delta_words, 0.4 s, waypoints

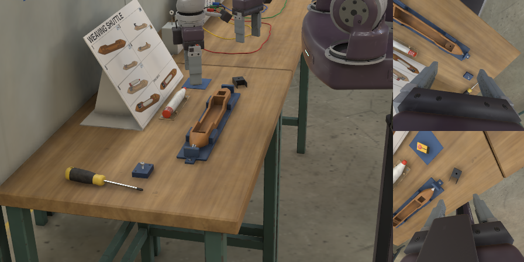R 142 622 1963, 1 100 -1, 67 0 74, 68. L -26 571 1517, 1 100 0, 13 0 -99, 94. Base. Camera 793, -1 43 90, 100 3 0

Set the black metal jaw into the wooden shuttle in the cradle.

R left 22 down 79 away 21 cw 33 close 8 L left 20 down 39 near 83 ccw 12 B500500500
